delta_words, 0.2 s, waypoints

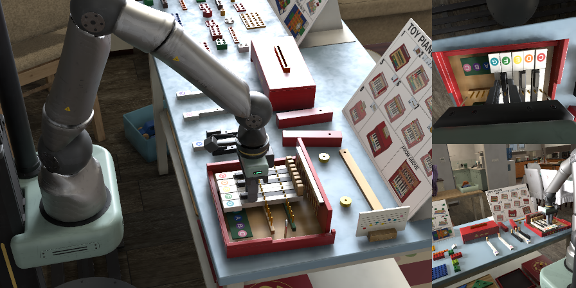R 69 1005 1078, 1 100 1, -16 0 99, 18. Base. Camera 1059, -1 63 78, 100 1 0

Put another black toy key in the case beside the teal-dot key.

R up 15 away 1 B500500500
